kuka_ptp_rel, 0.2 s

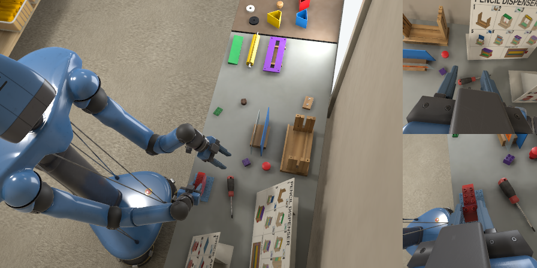R joints -21 23 90 44 -96 -63, 516 114 135, -7 71 -70, 100 10 0, 30. L joints 0 27 121 0 -104 0, 631 217 296, 68 0 -73, 0 -100 0, 50. Torso joints 616. Base. Camera 937 -318 1779, -27 37 -89, 92 36 -13

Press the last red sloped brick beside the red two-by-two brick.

R: GRIP(0.0)
